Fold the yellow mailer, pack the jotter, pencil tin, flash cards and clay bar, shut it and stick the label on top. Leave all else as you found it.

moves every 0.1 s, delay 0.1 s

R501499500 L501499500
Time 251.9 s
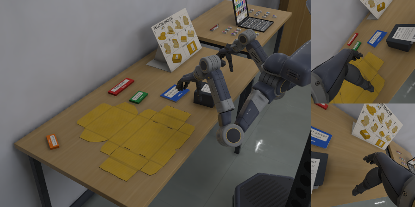C535 R595725674500600500442500582096t515488623i521606624m504606625r487607622l472604602e652728618 L543715588500600500558500418096t515512623i521394624m504394625r487393622l472396602e576720517

B500502501
B501507503
B502513506
B502520508
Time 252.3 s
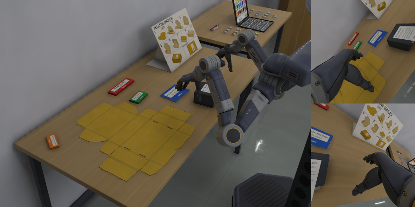C535 R593725673500600500442500581096t515488623i521606624m504606625r487607622l472604602e651728617 L542715586500600500558500419096t515512623i521394624m504394625r487393622l472396602e575720516

B503527511
B504533514
B504539516
R501500499 B504544518
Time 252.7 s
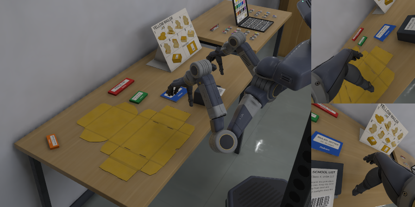C535 R578725664500600500439500579096t515488623i521606624m504606625r487607622l472604602e639728610 L530715574500600500561500421096t515512623i521394624m504394625r487393622l472396602e567720507

B505548520
B505551522
B506555523
B506558524
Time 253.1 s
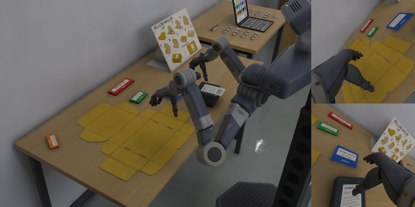C535 R553725645500600500434500575096t515488623i521606624m504606625r487607622l472604602e619728597 L511715554501600500566500425096t515512623i521394624m504394625r487393622l472396602e553720490

B506561525
B506562526
L502499499 B506562527
B506562526
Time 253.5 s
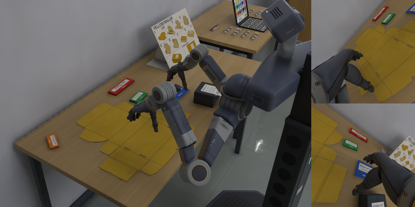C535 R524725621500600500428500569096t515488623i521606624m504606625r487607622l472604602e594728579 L489715526501600500572500431096t515512623i521394624m504394625r487393622l472396602e537720466

B506561525
B506560525
B505558525
B505555523
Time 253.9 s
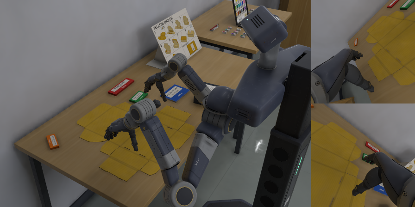C535 R497725595500600500423500563096t515488623i521606624m504606625r487607622l472604602e570728558 L470715497501600500577500437096t515512623i521394624m504394625r487393622l472396602e522720441

B505550521
B505546520
B505542518
B504537515
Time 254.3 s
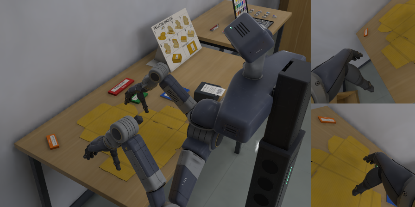C535 R477725572500600500419500558096t515488623i521606624m504606625r487607622l472604602e551728539 L456715473501600500581500442096t515512623i521394624m504394625r487393622l472396602e512720419

B503531513
B503525510
B502518508
B501512505
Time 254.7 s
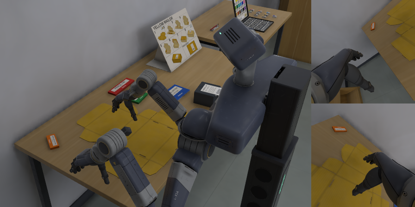C535 R466725558500600500417500555096t515488623i521606624m504606625r487607622l472604602e540728526 L449715458501600500583500445096t515512623i521394624m504394625r487393622l472396602e506720405

hold
R502499501
hold
hold
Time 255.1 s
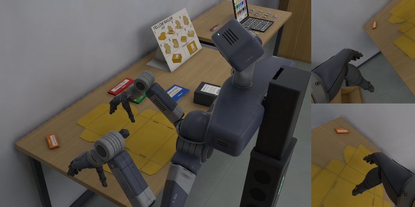C535 R464725556500600500416500555096t515488623i521606624m504606625r487607622l472604602e538728524 L448715456500600500584500445096t515512623i521394624m504394625r487393622l472396602e504720402

hold
hold
R501496500e500496500 L501495500e500496500
R502488501e500489500 L502487501e499489500
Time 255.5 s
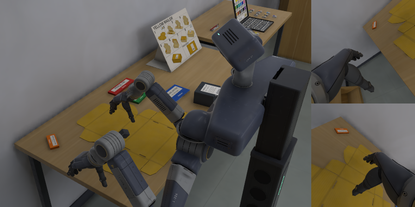C535 R464725556500600500416500555096t515488623i521606624m504606625r487607622l472604602e538728524 L448715456501600500584500445096t515512623i521394624m504394625r487393622l472396602e505720402

R502480501e499481500 L502480501e499482500
R502475501e498477500 L502475501e498477500
R502474500e498476500 L502474500e498476500
R501476500e498477500 L501476500e499477500
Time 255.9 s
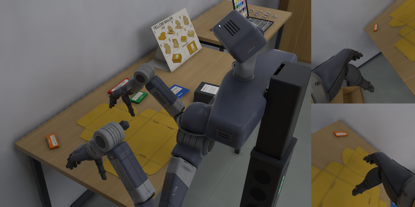C535 R464714556500600500416500555096t515488623i521606624m504606625r487607622l472604602e537718524 L448704456500600500584500445096t515512623i521394624m504394625r487393622l472396602e504710402

R501479500e499479500 L501479500e500479500
R501484501e502483500 L501484501e502483501
R502492501e503489500 L502491500e504491502
R502498500e502497500 L502497500
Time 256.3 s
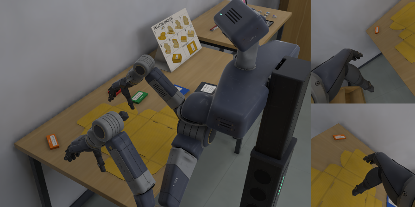C535 R464707556500600500416500555096t515488623i521606624m504606625r487607622l472604602e537711524 L447698456500600500584500445096t515512623i521394624m504394625r487393622l472396602e504703402

hold
hold
hold
hold
Lt511493502i500495498m500498500
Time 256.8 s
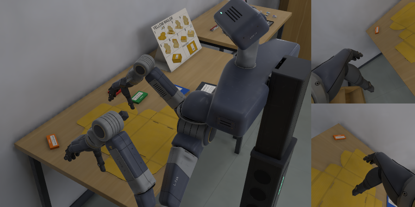C535 R464708556500600500416500555096t515488623i521606624m504606625r487607622l472604602e538711524 L448698456501600500584500445096t515512623i521394624m504394625r487393622l472396602e504703402

Lt543468499i502485493m500490498r499495498l499499499
Lt559437483i504470481m500476494r498486495l496494496
Lt544415463i505471479m500462483r497472485l492487490
Lt500415453i504477479m500466480r496471481l491485487
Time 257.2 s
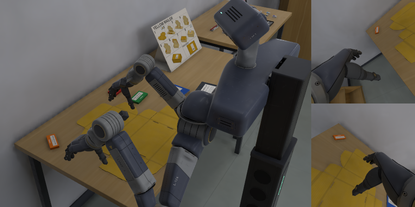C535 R464708556500600500416500555096t515488623i521606624m504606625r487607622l472604602e538711524 L448698456501600500584500445088t558483622i523378616m504382623r487387620l471396602e504703402

Lt482446468i502490489m500484488r497480484l492488488
Lt484477486i501497496m501492492r498493494
Lt492494498i498506506m500501500
Lt496508507i492531522m499528517r501518513l499500499
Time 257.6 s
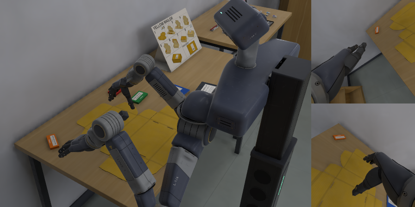C535 R464708556500600500416500555096t515488623i521606624m504606625r487607622l472604602e538711524 L448698456501600500584500445031t562401577i526359600m504350605r483358601l462382591e504703402

Lt490523511i491564526m500582514r503563518l503530514
Lt480537508i494572516m502599475r506593487l512568502
Lt469544497i498553502m503571454r506576453l515574472
Lt473535493r503536450l510546457
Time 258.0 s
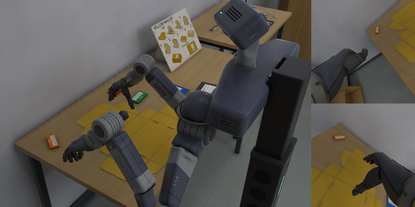C535 R464708556500600500416500555096t515488623i521606624m504606625r487607622l472604602e538711524 L448698456501600500584500445000t549421589i517423629m504431616r487424617l468416605e504703402

Lt483521496i500511497l506512468
Lt493507497i500502499m500501494r501501492l503500487
Lt498501498m500500496
Rt511507502i500505498m500502500 Lt499500498
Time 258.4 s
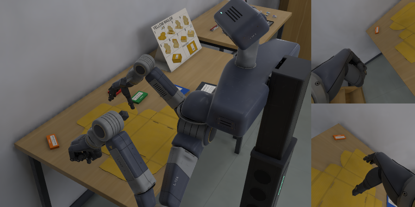C535 R464708556500600500416500555096t515488623i521606624m504606625r487607622l472604602e538711524 L448698456501600500584500445000t523456583i517452625m506457577r490460568l477462561e504703402

Rt543532499i502515493m500510498r500506498l499501499
Rt559563483i504530481m500524494r498514495l496506496
Rt544585463i505529479m500538483r496528485l492513490 Lt499499499i500498501
Rt500585453i504523479m500534480r496529480l491515487 Li500498501
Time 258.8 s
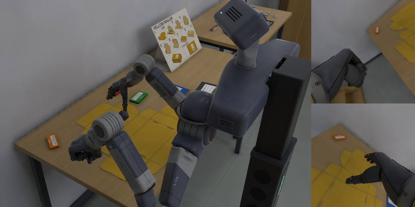C535 R464708556500600500416500555088t558517622i523622616m504618623r487613620l471604602e538711524 L448698456501600500584500445000t522456581i517454624m506457575r490460567l478461560e504703402

Rt482554468i502510489m501516488l492512488
Rt484523486i501503496m501508492r499507494
Rt492506498i498494506m500499501
Rt496492506i492469522m499471517r500486510l499500499
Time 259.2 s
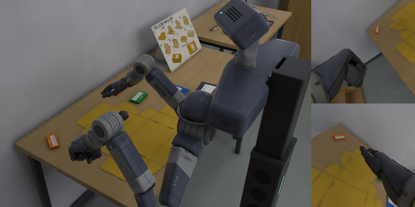C535 R464708556500600500416500555031t562599577i526641600m505650606r483642601l462618591e538711524 L448698456501600500584500445000t521456580i517452625m506457575r490460567l478461560e504703402

Rt490477511i491436526m499418514r503435518l503470514
Rt480463509i494427516m502401474r506405487l512432502
Rt469456497i498446502m503431451r506421455l515426472
Rt473465493m503475459r504465450l510454456
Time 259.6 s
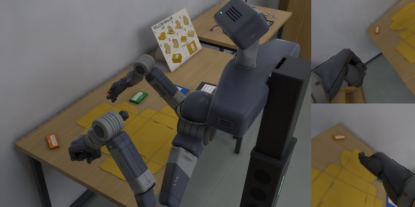C535 R464708556500600500416500555000t549579589i517577629m504569616r486575617l468584605e538711524 L448698456501600500584500445000t521456580i517452625m506457575r490460567l478461560e504703402

Rt483480495i500490497r501494474l506488468
Rt494494497m500499496r500500492l503500488
Rt496499498r500500497l501501496
Rt499499498 L501499501
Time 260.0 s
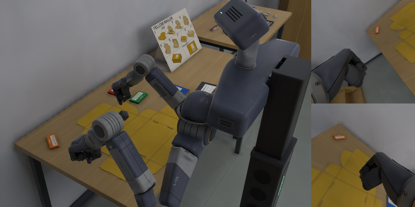C535 R464708556500600500416500555000t523545582i517549625m506544575r490540568l477538562e538711524 L448698456501600500584500445000t521456580i517452625m506457575r490460567l478461560e504703402

L499498504501501501500
Rt499500499i500502501 L495497508501502503500e493505508
Ri500502501 L492496512502504504500e490509513
L489496517503505505500e487510517
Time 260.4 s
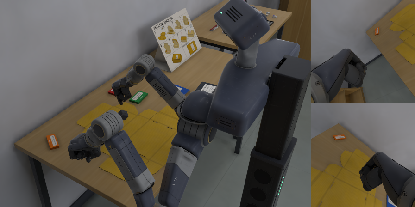C535 R464707556500600500416500555000t522544580i517546624m506544575r490540566l478539560e538711524 L446697457499600501583502444000t521456580i517452625m506457575r490460567l478461560e503703404

L487496521504505506500e485513521
L486495524505506506500e484515525
L485497527505507506500e485516530
L485499531505507506500e486518535
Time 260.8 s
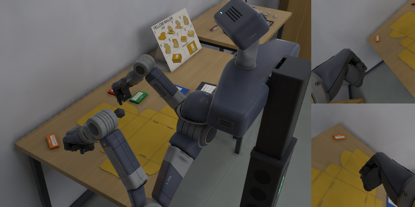C535 R464708556500600500416500555000t521544580i517548625m506544575r490540566l478539560e538711524 L440696466491599507577512438000t521456580i517452625m506457575r490460567l478461560e496709413

L486502534505506506500e488519538
L488505535505506505500e492519540
L490510536505507504500e496519542
L492515537504507502500e501519543
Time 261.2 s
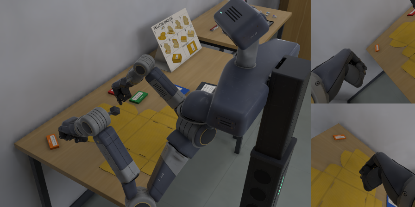C535 R464708556500600500416500555000t521544580i517548625m506544575r490540566l478539560e538711524 L432697481484597516569523431000t521456580i517452625m506457575r490460567l478461560e491717429

L495520537502506501500e506518542
L499525537501506501500e511517540
L503530536500506499500e515516537
L507532533498506498500e517514533
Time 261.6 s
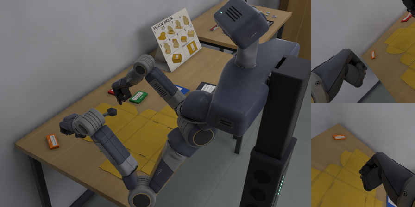C535 R464708556500600500416500555000t521544580i517548625m506544575r490540566l478539560e538711524 L429706498485596522561526426000t521456580i517452625m506457575r490460567l478461560e493725448

L510534530497506498500e519513528
L512536527496506498500e520512524
L514536523495506498500e521510520
L516534519495506498500e520508515
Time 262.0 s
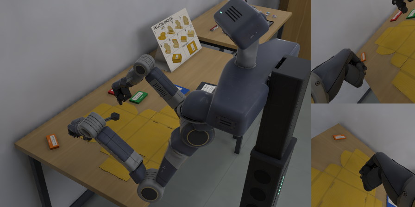C535 R464708556500600500416500555000t521544580i517548625m506544575r490540566l478539560e538711523 L432722511491598519555521419000t521456580i517452625m506457575r490460567l478461560e501730461

L516530515495505499500e518506511
L515526511495504499500e515505508
L513521509495504499500e512503506
L510516506496503499500e508502504
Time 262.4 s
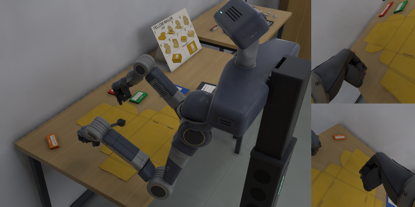C535 R464708556500600500416500555000t521544580i517548625m506544575r490540566l478539560e538711523 L439736518495599511549513413000t521456580i517452625m506457575r490460567l478461560e509734466

L507510503e505502503
L504504501499501500500e502501502
hold
L501499500500500500500
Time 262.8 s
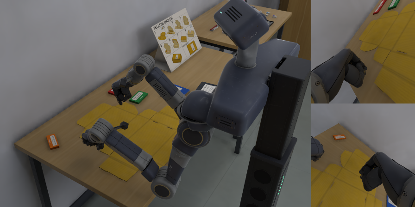C535 R464708556500600500416500555000t521544580i517548625m506544575r490540566l478539560e538711523 L442741520496600508546509412000t521456580i517452625m506457575r490460567l478461560e512735467

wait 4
L502498501
hold
hold
hold
